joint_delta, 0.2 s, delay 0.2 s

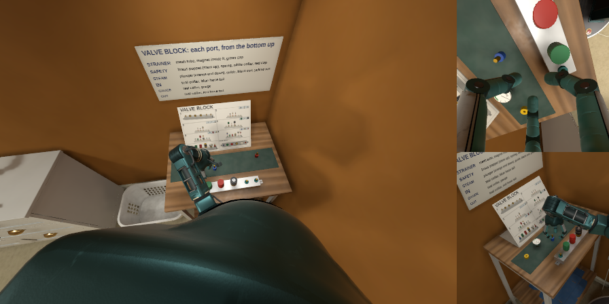R joints -51 16 98 -41 -103 -114, 384 260 125, 0 -1 -100, -87 49 0, 39, tips 0 -27 152, 24 14 152, -24 14 153. Torso joints 812. Base. Head 20 57. Camera 96 24 844, 51 18 -84, 34 -94 0

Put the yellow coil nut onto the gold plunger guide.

R441623215574770414501t500500500i499500499m500501500 B500500500
